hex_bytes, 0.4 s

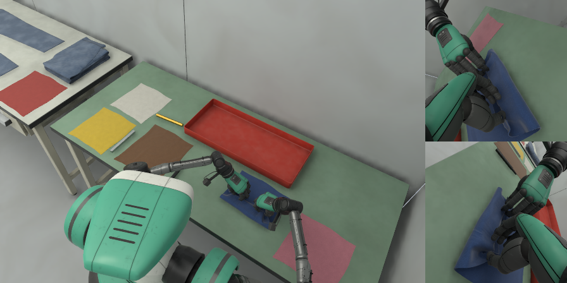R 251 1243 680, 11 98 14, -78 0 63, 23, tips 15 29 123, 21 67 125, 4 68 125, -13 65 122, -28 67 109. L 143 1245 762, 11 99 12, -78 1 63, 22, tips 15 -28 124, 21 -65 125, 4 -65 125, -13 -62 121, -28 -65 109. Base. Camera 1274, 2 76 65, 100 -3 0

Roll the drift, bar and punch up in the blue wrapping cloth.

7828066E48037C4800B547F178381D80184380C80081B80D8008448007FF8458017908186E88147D27A8B5380080F8008007EE8028007F18008007E18008007E1800800800800
